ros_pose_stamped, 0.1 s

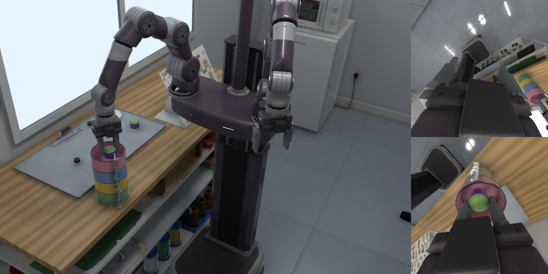R 421 -273 240, 0 0 -100, 87 -49 0, 45. L 270 283 387, 1 0 -100, 71 -71 0, 94. Base. Camera 1352 652 1174, -72 -41 -56, -51 86 4
right_pose: {position: {x: 0.4207, y: -0.2729, z: 0.2403}, orientation: {x: -0.864, y: -0.503, z: 0.000, w: 0.001}}
right_gripper: {position: 0.0446}
left_pose: {position: {x: 0.2696, y: 0.2830, z: 0.3869}, orientation: {x: 0.924, y: 0.381, z: 0.003, w: 0.001}}
left_gripper: {position: 0.0940}
base: {forward: 0.0000, left: 0.0000, turn_left: 0.000}

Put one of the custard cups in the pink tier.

right_pose: {position: {x: 0.4215, y: -0.2720, z: 0.2155}, orientation: {x: -0.864, y: -0.503, z: -0.002, w: 0.000}}
right_gripper: {position: 0.0386}
left_pose: {position: {x: 0.2700, y: 0.2829, z: 0.3868}, orientation: {x: 0.924, y: 0.381, z: 0.003, w: 0.001}}
